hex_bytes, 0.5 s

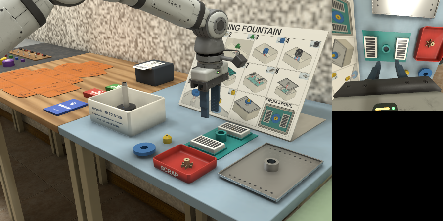R 96 360 900, -1 100 0, -61 -1 -79, 40. Camera 444, -2 37 93, 100 6 0

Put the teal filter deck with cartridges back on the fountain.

9617D69888117FF9A8A3B
